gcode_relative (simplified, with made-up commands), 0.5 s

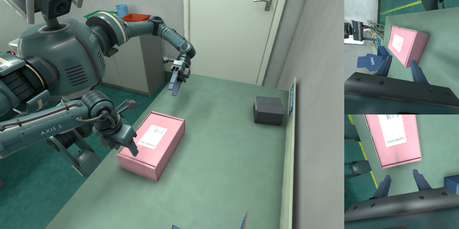R 367 -171 181, 1 18 -98, 100 0 1, 60. L 366 188 172, 0 -86 -51, -1 51 -86, 50. Base. Camera 700 -461 676, -35 66 -66, 90 42 -6

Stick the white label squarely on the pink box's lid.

T1 G91 G1 X-0.4 Y-15.3 Z4.0 A-0.2 B0.2 C0.0 S59.9
